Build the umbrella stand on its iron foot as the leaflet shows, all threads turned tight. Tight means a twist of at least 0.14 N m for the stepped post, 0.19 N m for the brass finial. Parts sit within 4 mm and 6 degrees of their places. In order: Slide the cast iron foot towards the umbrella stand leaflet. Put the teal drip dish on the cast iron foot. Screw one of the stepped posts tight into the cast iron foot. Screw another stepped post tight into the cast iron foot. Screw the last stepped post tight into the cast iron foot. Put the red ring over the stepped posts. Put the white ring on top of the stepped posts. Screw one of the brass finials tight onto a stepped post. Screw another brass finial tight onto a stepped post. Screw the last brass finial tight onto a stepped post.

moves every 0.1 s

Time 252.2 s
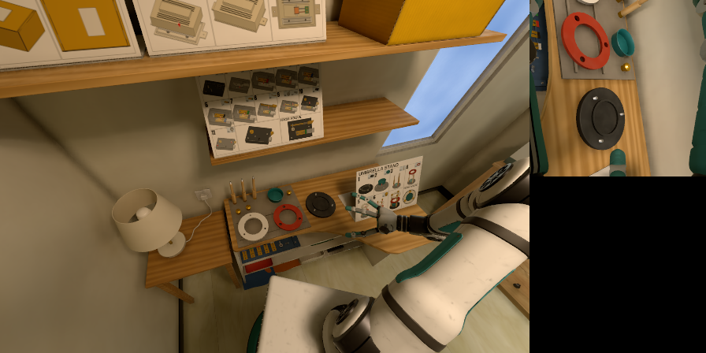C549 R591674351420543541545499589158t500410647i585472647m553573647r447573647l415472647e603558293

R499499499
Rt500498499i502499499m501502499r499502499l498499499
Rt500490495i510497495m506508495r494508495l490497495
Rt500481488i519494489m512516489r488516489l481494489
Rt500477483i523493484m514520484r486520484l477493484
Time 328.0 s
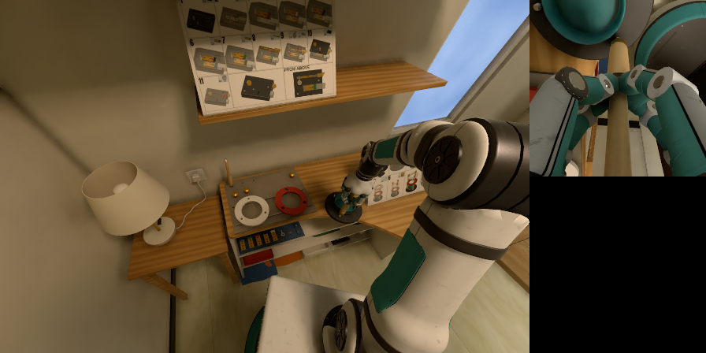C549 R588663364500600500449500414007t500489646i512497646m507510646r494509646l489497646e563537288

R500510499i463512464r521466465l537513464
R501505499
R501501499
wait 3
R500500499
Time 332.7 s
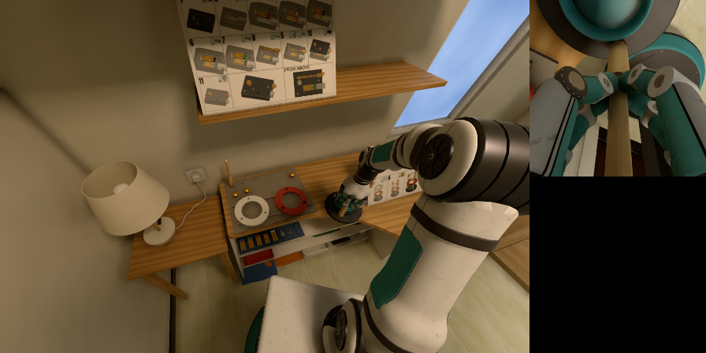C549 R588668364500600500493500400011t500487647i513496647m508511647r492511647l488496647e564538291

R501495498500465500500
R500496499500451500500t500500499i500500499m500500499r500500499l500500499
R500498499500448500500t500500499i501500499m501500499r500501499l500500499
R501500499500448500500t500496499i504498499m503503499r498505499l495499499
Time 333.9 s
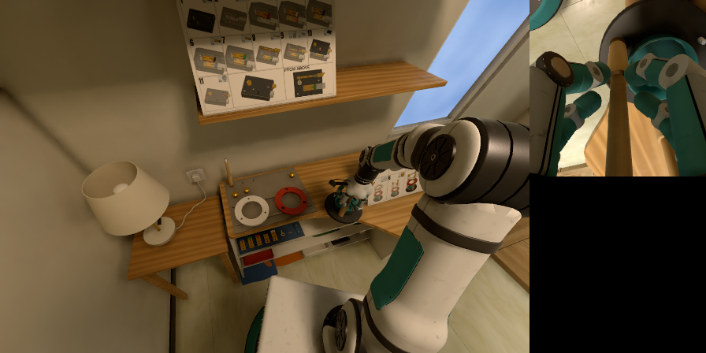C549 R588667364500600500579500562030t500477647i522493646m513518647r486519646l478493647e564538290

R500499499500448500500
R500499499500447500500
R501499499500447500500
R501500499500448500500
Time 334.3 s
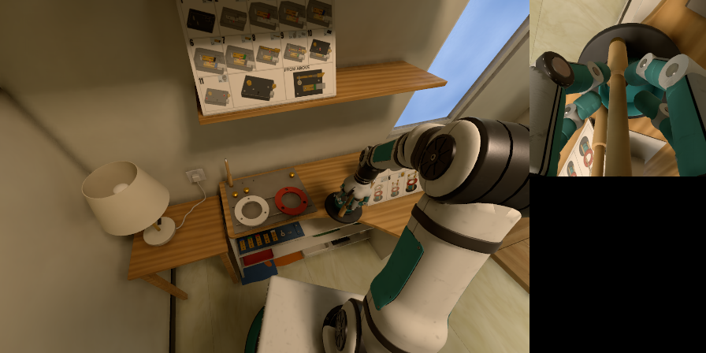C549 R588667364500600500511500599030t500477647i522493646m513518647r486519646l478493647e564538291

R500500499500448500500
R500499499500447500500
R500499499500447499500
R501499499501447500500
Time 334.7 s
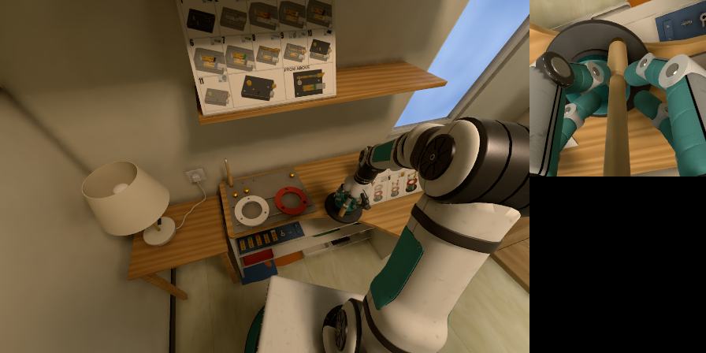C549 R588667364500600500437500577030t500477647i522493646m513518647r486519646l478493647e564538291

R500499499500448500500
R501499499500448500500
R500499499500447500500
R500499499500447500500
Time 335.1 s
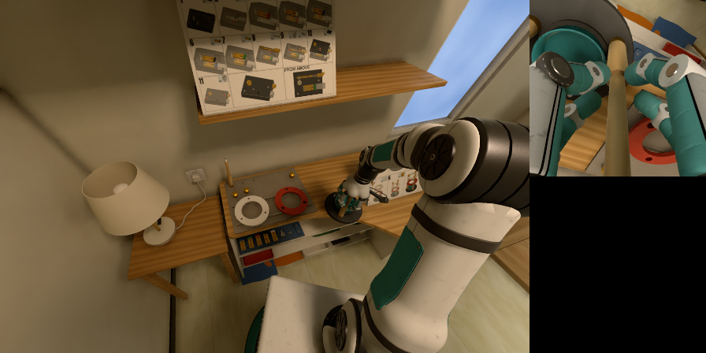C549 R588667364500600500400500509030t500477647i522493646m513518647r486519646l478493647e564538291

R500499499500448500500t500503500i497501500m498497500r502498500l503501500
R501500499500448500500t500505500i496501500m497496500r503496500l505501500
R501500499501447500500t500505500i495501500m497496500l505501500
R501499499501447500500t500505500i495501500m497496500r503496500l505502500
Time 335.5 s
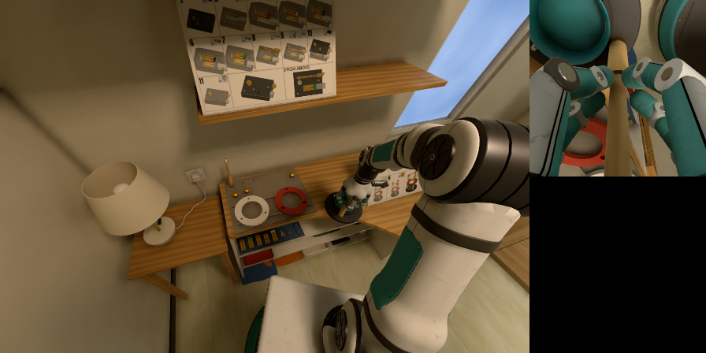C549 R588667364500600500424500435021t500482647i518494647m511515647r489516647l482494647e564538291

R500499499500454500500t500505500i495502500m497496500r503496500l505502500
R500499499500474500500t500505500i495502500m497496500r503496500l506502500
R500499499500492500500t500505500i495502500m496495500r503496500l506502500
Rt500506500i497501500m496495500r503495500l506502500
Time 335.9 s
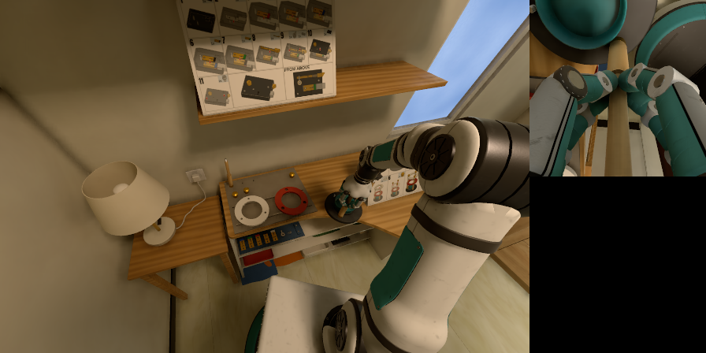C549 R588667364500600500449500414012t500487648i514496648m508511648r492512647l487496648e564538291

Rt500500499i500500499m499499499r503495500l502500499
R501500498500507500500t500504497i494502497m496494496r503496497l507502496
R501500498500526500500t500517489i477507485m486480484r512483485l523507484
R501500499500544500500t500525484i468511476m480473475r518475476l532511474
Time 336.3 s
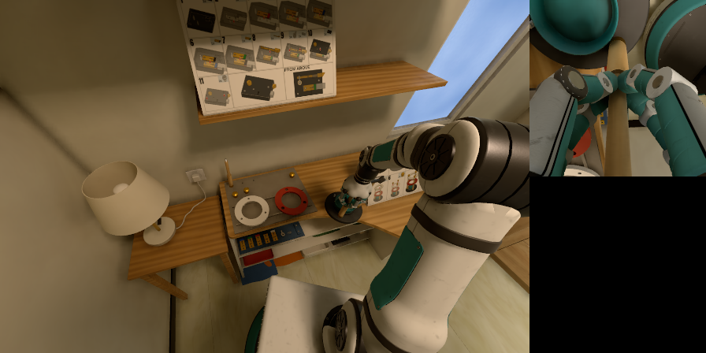C549 R588667364500600500428500430008t500488647i512496647m507510647r493510646l488496647e564538291

R501499499500552500500t500526482i466512472m479471471r519473473l535511470
R500499499500553500500t500529478i463513466m476468465r521469467l539512464
R500498499500553500500t500530477i462513464m475467462r522468464l540512462
R500498498500553500500
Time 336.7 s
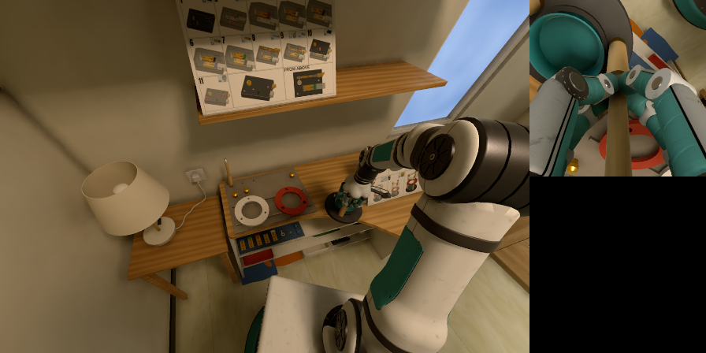C549 R588667364500600500400500502007t500489646i511496646m507510647r494510646l489497647e564538291

R500498499500553500500
R500498499500552500500
R500498499501552500500
R500498499501553500500
